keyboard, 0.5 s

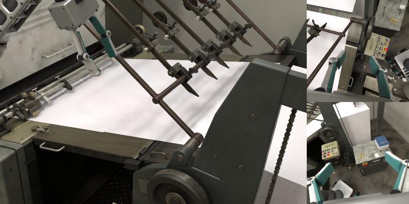R 3 489 6, 48 57 66, 80 3 -60, 144. L -104 448 898, 42 91 3, -44 23 -87, 72. Camera 1938, 3 53 85, 100 -5 0

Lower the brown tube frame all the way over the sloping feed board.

L> d1 r2 w84 i15 e5 j13
